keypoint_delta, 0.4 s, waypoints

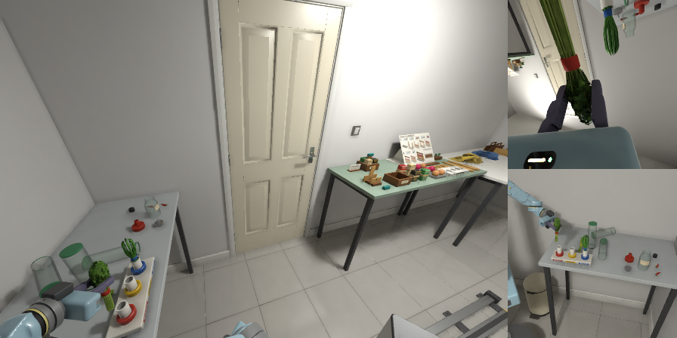R -421 461 275, 8 37 93, -100 0 9, 34. Base. Camera 1541, 0 43 90, 100 0 0

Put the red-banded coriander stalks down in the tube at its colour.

R500574500497463512506463511 B500500499
